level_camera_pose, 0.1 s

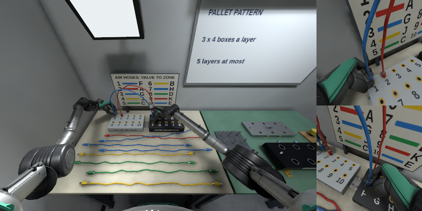R -34 545 485, -42 91 -5, -8 2 100, 7, tips 16 35 125, 24 55 126, 6 58 125, -10 43 56, -22 42 51. L -320 538 544, 39 92 1, -8 5 -100, 8, tips 15 -35 124, 23 -59 125, 6 -57 125, -10 -43 56, -22 -42 51. Base. Head 0 40. Camera 617, 0 65 76, 100 0 0
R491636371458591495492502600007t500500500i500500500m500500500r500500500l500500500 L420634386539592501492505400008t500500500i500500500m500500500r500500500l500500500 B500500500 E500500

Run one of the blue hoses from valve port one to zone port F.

R491637371458591495492502600000t500512496i499496499m500492496l501500501 L420635386539592501492504400000t501490497i499506498m500508496r499500500l501500500
